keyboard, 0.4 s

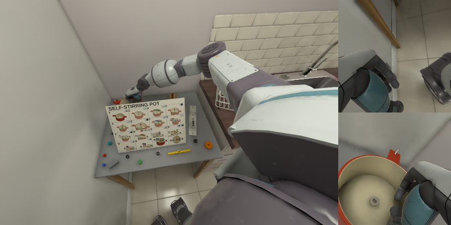R -282 694 668, -4 100 2, -97 -4 26, 5, tips 25 40 133, 26 77 135, 8 54 92. L -200 973 -176, 27 89 -36, 53 -45 -72, 30, tips 21 -33 153, 30 -83 154, 6 -83 155. Base. Head -36 51. Camera 1533, 0 78 63, 100 0 0

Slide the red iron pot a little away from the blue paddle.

R> d5 w19 z2 thumb -1 -1 1 middle 1 0 1
